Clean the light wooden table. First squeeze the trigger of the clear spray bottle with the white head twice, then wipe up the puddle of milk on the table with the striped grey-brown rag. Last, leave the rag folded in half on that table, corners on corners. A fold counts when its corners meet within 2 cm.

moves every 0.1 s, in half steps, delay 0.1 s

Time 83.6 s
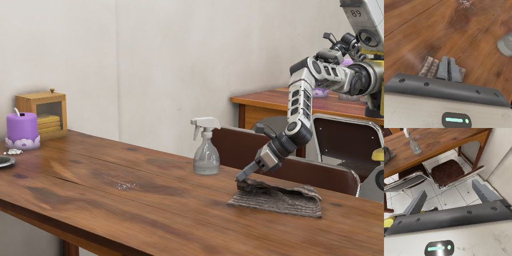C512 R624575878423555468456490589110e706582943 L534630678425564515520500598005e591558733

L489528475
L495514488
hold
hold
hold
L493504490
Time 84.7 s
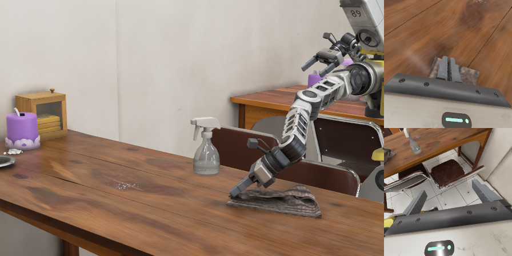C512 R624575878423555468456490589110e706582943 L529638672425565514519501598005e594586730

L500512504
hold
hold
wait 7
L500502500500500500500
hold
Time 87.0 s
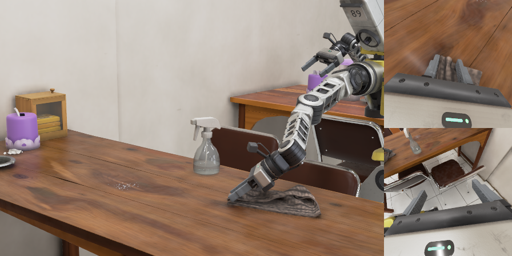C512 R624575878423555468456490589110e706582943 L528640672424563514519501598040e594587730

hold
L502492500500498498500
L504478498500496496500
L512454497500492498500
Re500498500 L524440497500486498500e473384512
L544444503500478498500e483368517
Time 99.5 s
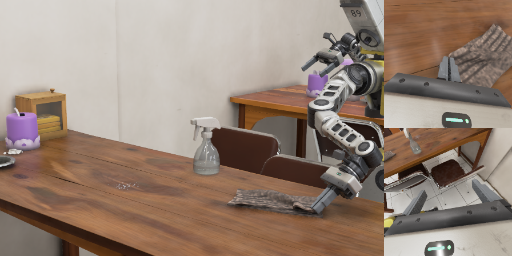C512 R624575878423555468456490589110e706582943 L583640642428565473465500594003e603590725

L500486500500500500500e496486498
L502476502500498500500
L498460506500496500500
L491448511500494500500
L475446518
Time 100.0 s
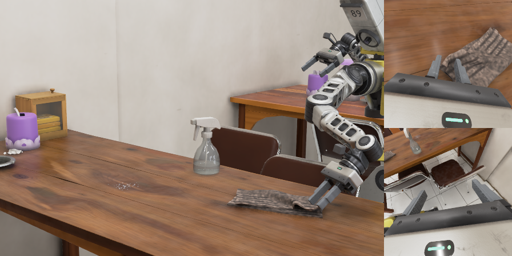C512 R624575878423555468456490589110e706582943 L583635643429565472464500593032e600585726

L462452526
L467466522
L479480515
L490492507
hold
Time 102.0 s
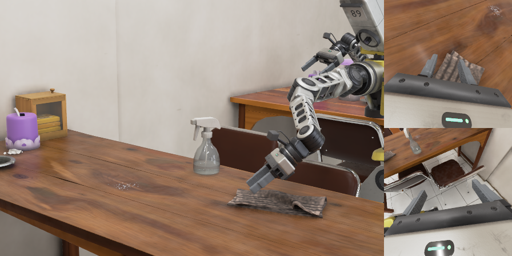C512 R624575878423555468456490589110e706582943 L539631661424565497496500600050e589574732

L486508505
hold
hold
hold
L494510498500500500484
L486520495
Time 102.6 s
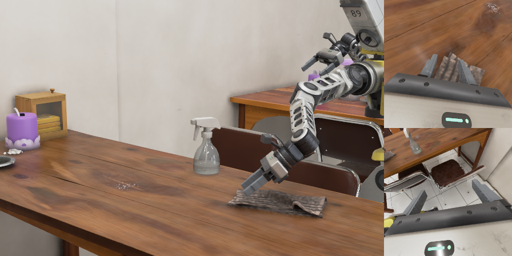C512 R624575878423555468456490589110e706582943 L537633662424565500499500600050e591577731

L484530495
L486532495
L490528497
L496522500
L498512500
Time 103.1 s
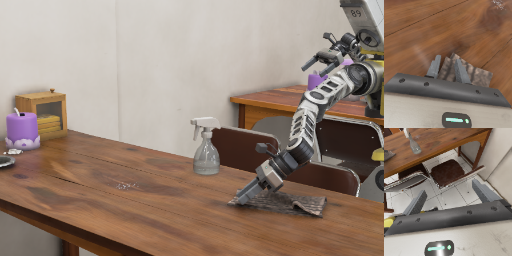C512 R624575878423555468456490589110e706582943 L533640661424565500499500600034e597585728

hold
hold
hold
L500502500500500500497
hold
hold
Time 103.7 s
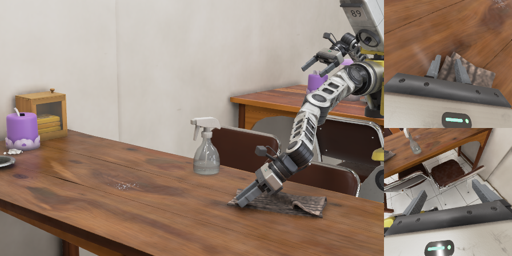C512 R624575878423555468456490589110e706582943 L533641661424565500499500600034e598586727

L500502500498500500497
hold
L500502498500500500497
hold
L500502498500500500497
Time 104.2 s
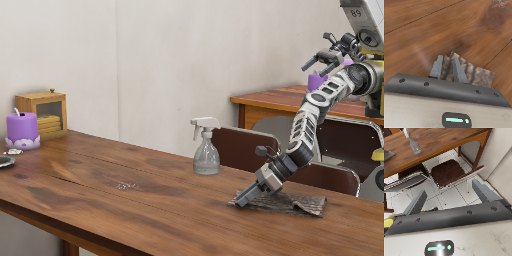C512 R624575878423555468456490589110e706582943 L533641661424564500500500600025e598586727

hold
L500502500500500500497
hold
L500502500500500498497
hold
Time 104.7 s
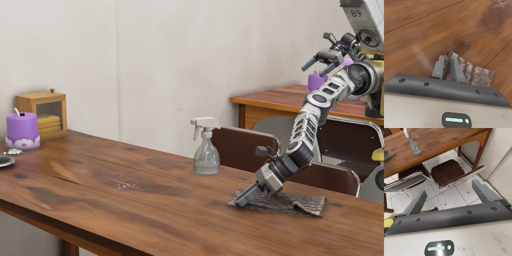C512 R624575878423555468456490589110e706582943 L533641661423564500500500600020e598587727

L500502500500500500497
hold
L500502500500500500497
hold
L500502498498500500497
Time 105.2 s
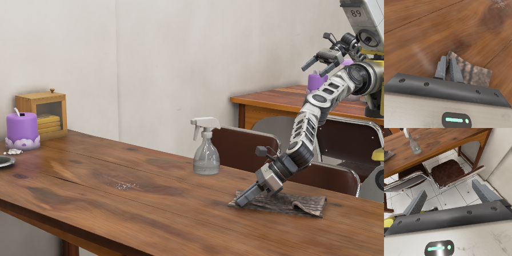C512 R624575878423555468456490589110e706582943 L533641661424564500500499600011e598587727

hold
L498502500500500500497
hold
L500502500
hold
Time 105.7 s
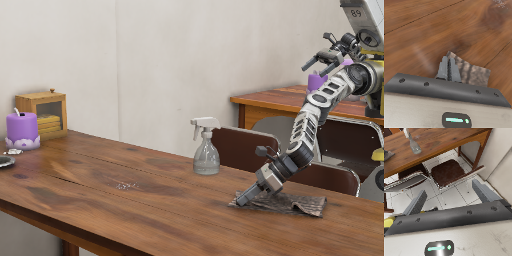C512 R624575878423555468456490589110e706582943 L533641661423564500500500600005e598587727

hold
L500502500500500498507
hold
hold
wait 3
L498494502
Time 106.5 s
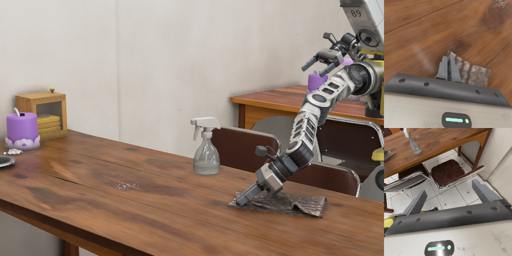C512 R624575878423555468456490589110e706582943 L533641661424565500500500600005e598586727

L496488504
L487484509
L479486513500502500500
L475492514500504500500
L479502515500506500500
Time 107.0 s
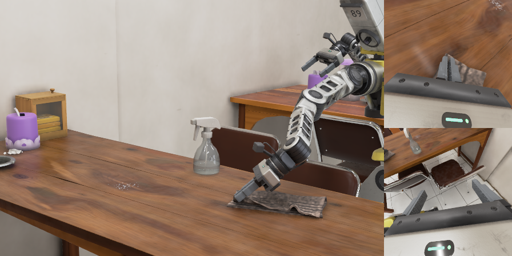C512 R624575878423555468456490589110e706582943 L531638663424565500500500600005e595583729

L487510509
L496514504
hold
hold
L500500500
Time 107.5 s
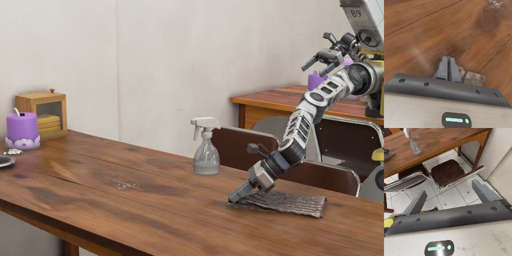C512 R624575878423555468456490589110e706582943 L528640665424565502503500600005e596585728

hold
L500500498500500500515
L499500488498496500500
L499500480500494500500e550522477
L501492480500492500500e552520475
L503480478500492502500
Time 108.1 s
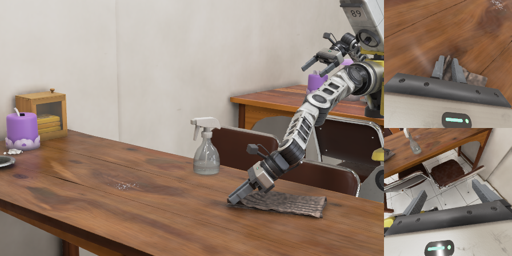C512 R624576878423555468456490589110e706582943 L528641664424565501501500600020e600588726

L499478490500494502500e469478514
L504474494500494500500e436460530
L506464496500494500500
L510468501500494500500
L516470501500494500500
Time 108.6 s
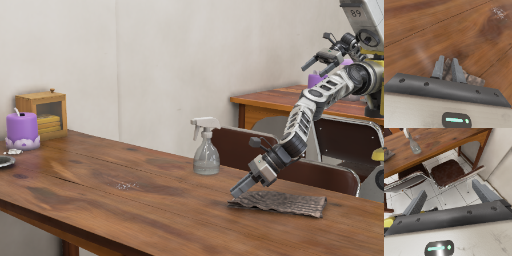C512 R624575878423555468456490589110e706582943 L529634660424565496494500600020e594582729

L534464500500488500500
L554460497500482498500
L572458500500476500500
L590460500500472500500
L600462498500468500500
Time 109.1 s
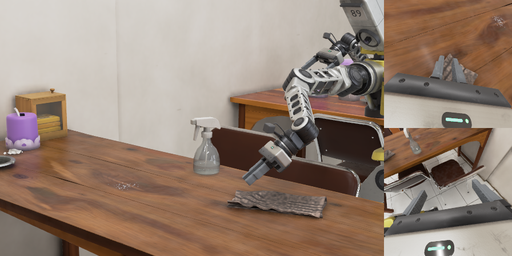C512 R624575878423556468456490589110e706582943 L540624660425564485481500598020e585565736

L605466492500466498500
L605474490500464498500
L601482488500464500500
L597490486500462500500
L593500484502462498500
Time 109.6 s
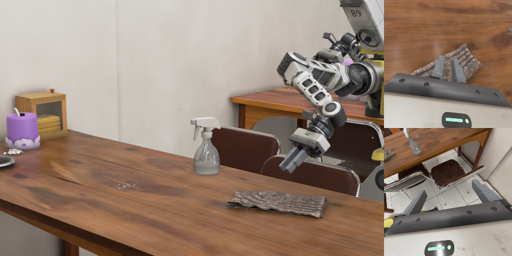C512 R624575878423555468456490589110e706582943 L567616658433564463452500587020e582554742

L585502485500464498500
L577504487500468500500
L559502490500476500500
L539504492500484500500
L520502497500492500500
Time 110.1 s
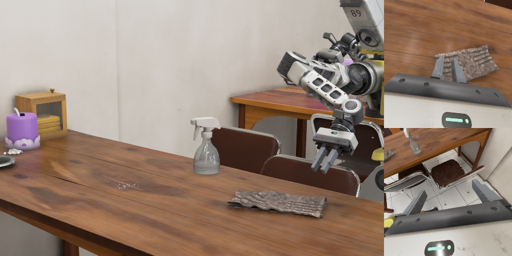C512 R624575878423555468456490589110e706582943 L588616655447565445428500569020e582554742

hold
hold
hold
hold
L486500499500502500480
L468502500500508500500
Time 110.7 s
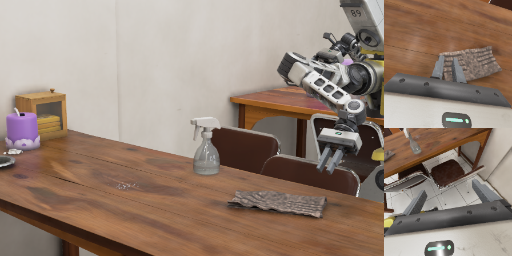C512 R624575878423555468456490589110e706582943 L591616654449565443425500567020e582555742

L438504502500514500500
L414504505500520500500
L395504508500526500500
L387506507500528500500
L383508507500528500500
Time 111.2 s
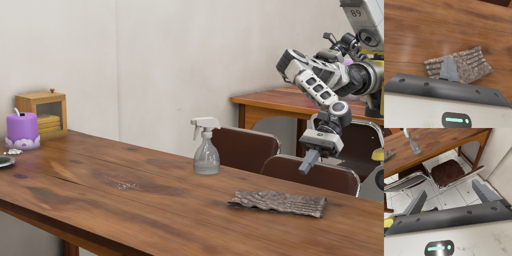C512 R624575878423555468456490589110e706582943 L573617655441565451436500577000e582552744

L383512509500528500500
L387522511500530500500
L391534513500530500500
L397546514500532500500
L407554516500530502500
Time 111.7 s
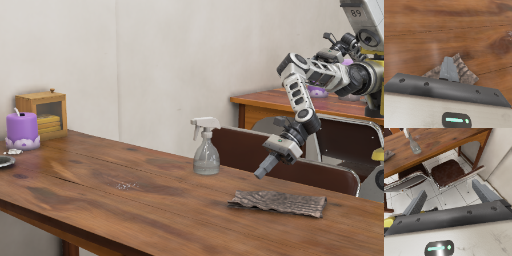C512 R624575878423555468456490589110e706582943 L542622658431565468459500591000e582557741

L427556512500524502500
L449554507500516500500
L474548500500508500500
L490542495
L498534494
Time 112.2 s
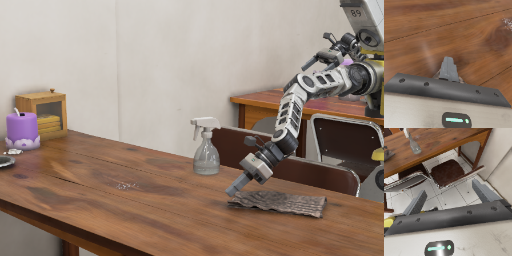C512 R624575878423555468456490589110e706582943 L525635661426565482476500597000e587573734

L500526496
L500512496
L500504498
hold
hold
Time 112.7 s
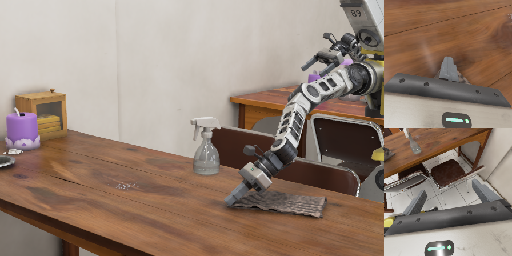C512 R624575878423555468456490589110e706582943 L524641660426564482477500597000e590579732

L500490500
L502474500
L508452500500496500500
L518436503500492500500
L540434508500484498500
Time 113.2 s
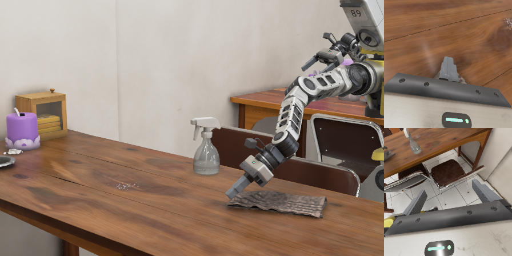C512 R624575878423555468456490589110e706582943 L526634660426564481475500597000e588574733

L563442514500478498500
L579448519500472498500
L589448519502468498500e476426559
L593448520502468498500
L593450520500468500500
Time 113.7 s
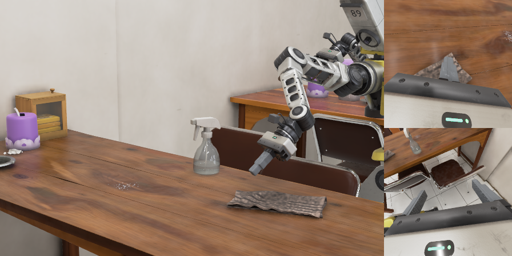C512 R624576878423556468456490589110e706582943 L545619664433565464453500588000e580551746

L587454517500470500500
L577460515500474498500
L555470511502480498500
L536482506502486498500
L518492503
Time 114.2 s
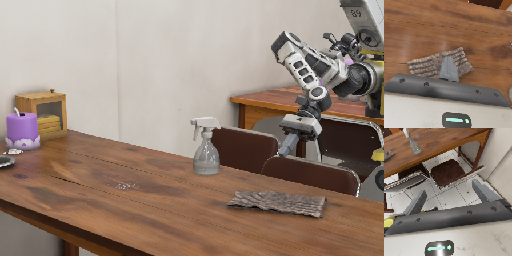C512 R624575878423555468456490589110e706582943 L564608668443566450434500575000e579539757

hold
L500500500500500500500
hold
L500502500500500500540
L500502500500500500540
L500500500500500500540
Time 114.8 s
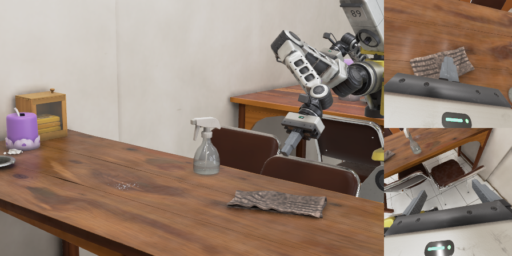C512 R624575878423555468456490589110e706582943 L565608668445566449433500574012e579538758

L500500500500500500532
hold
hold
hold
hold
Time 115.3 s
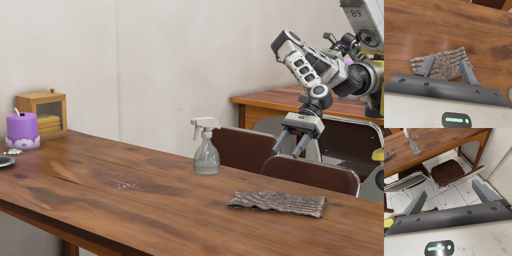C512 R624575878423555468456490589110e706582943 L565608668445566449433500574060e579538758

hold
hold
hold
hold
hold
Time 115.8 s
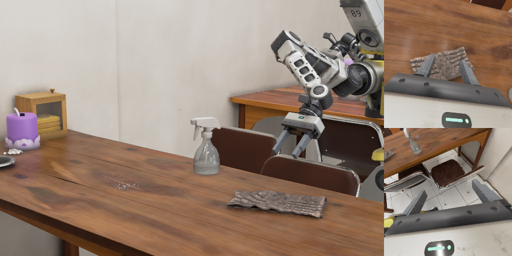C512 R624575878423555468456490589110e706582943 L565608668445566449433500574060e579538758

done
